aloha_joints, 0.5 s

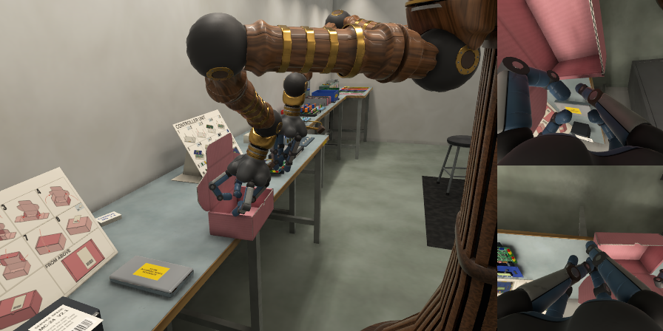R joints 36 107 -114 127 81 -60 39, 553 -97 965, 14 2 -99, 59 80 10, 0, tips 0 25 163, 25 5 188, -1 35 190, -24 4 188. L joints 44 98 -120 128 57 -73 128, 589 223 904, 31 19 -93, -76 -54 -37, 15, tips 0 0 179, 34 0 132, 0 -35 132, -34 0 132. Torso joints 352. Base. Camera 98 1080 1362, 44 -85 -31, -89 -45 -4
[0.768, 1.710, -2.088, 2.238, 0.993, -1.271, 2.240, 0.08, 0.000, 0.000, 0.179, 0.034, 0.000, 0.132, 0.000, -0.035, 0.132, -0.034, 0.000, 0.132, 0.621, 1.874, -1.984, 2.218, 1.417, -1.045, 0.674, 0.00, 0.000, 0.025, 0.163, 0.025, 0.005, 0.188, -0.001, 0.035, 0.190, -0.024, 0.004, 0.188, 0.352, 0.000, 0.000, 0.000]

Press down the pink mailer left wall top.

[0.809, 1.666, -2.170, 2.206, 0.863, -1.220, 2.225, 0.08, 0.000, 0.000, 0.179, 0.035, 0.000, 0.132, 0.000, -0.035, 0.133, -0.034, 0.000, 0.132, 0.623, 1.875, -1.982, 2.218, 1.420, -1.045, 0.671, 0.00, 0.000, 0.030, 0.159, 0.033, 0.005, 0.190, -0.001, 0.032, 0.190, -0.032, 0.004, 0.189, 0.351, 0.000, 0.000, 0.000]
